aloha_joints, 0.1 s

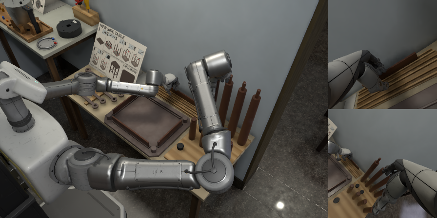R joints 75 81 -47 110 85 -77 36, 654 -347 452, 0 0 -100, 97 23 0, 104, tips 9 -10 133, 25 112 135, 7 113 135, -11 113 131. L joints 64 15 -66 57 22 -55 67, 845 3 84, 17 -1 -99, -99 3 -17, 30, tips 14 -25 135, 25 -71 136, 7 -72 135, -11 -72 131. Torso joints 515. Base. Camera -103 -698 1218, 52 42 -74, 63 -78 0
[1.110, 0.256, -1.146, 0.997, 0.384, -0.967, 1.175, 0.29, 0.014, -0.025, 0.135, 0.025, -0.071, 0.136, 0.007, -0.072, 0.135, -0.011, -0.072, 0.131, 1.308, 1.411, -0.819, 1.918, 1.480, -1.343, 0.625, 1.00, 0.009, -0.010, 0.133, 0.025, 0.112, 0.135, 0.007, 0.113, 0.135, -0.011, 0.113, 0.131, 0.515, 0.000, 0.000, 0.000]

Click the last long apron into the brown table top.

[1.111, 0.231, -1.157, 0.905, 0.234, -0.849, 1.254, 0.23, 0.015, -0.030, 0.134, 0.025, -0.071, 0.135, 0.007, -0.070, 0.135, -0.011, -0.072, 0.131, 1.308, 1.410, -0.819, 1.917, 1.479, -1.343, 0.625, 1.00, 0.009, -0.010, 0.133, 0.025, 0.112, 0.135, 0.007, 0.113, 0.135, -0.011, 0.113, 0.131, 0.515, 0.000, 0.000, 0.000]
